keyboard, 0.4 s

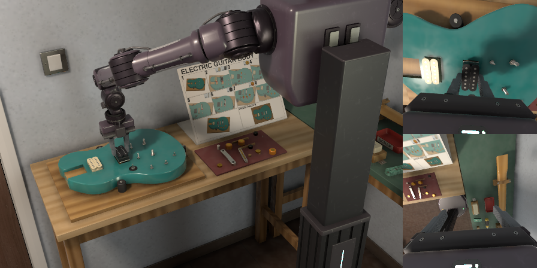R 487 636 1672, 0 100 0, 93 0 37, 110. L -316 948 1448, 0 100 0, 89 0 46, 37. Base. Camera 1045, -2 52 85, 100 3 0

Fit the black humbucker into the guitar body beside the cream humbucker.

L> f9 x37
